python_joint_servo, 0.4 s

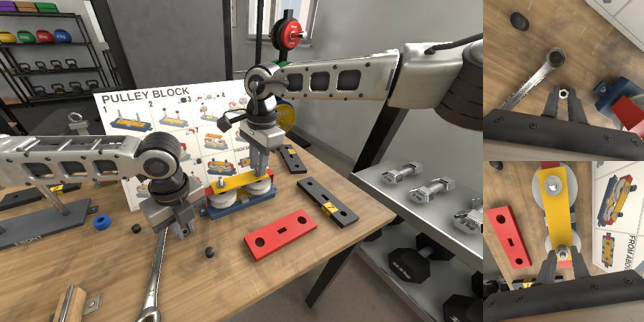R joints 110 15 -109 78 -67 82 118, 491 -45 97, -1 0 -100, 86 50 0, 26. L joints 92 42 -96 120 88 -85 122, 363 129 13, 0 0 -100, 70 -72 0, 16. Torso joints 229. Base. Head 0 36. Camera 128 0 378, 81 0 -58, -1 -100 0
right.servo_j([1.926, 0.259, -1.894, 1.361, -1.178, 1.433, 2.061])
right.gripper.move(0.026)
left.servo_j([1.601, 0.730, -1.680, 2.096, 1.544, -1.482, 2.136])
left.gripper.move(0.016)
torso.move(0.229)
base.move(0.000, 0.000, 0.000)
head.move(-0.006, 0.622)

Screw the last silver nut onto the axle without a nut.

right.servo_j([1.864, 0.279, -1.796, 1.371, -1.265, 1.491, 1.147])
left.gripper.move(0.000)
head.move(-0.004, 0.621)
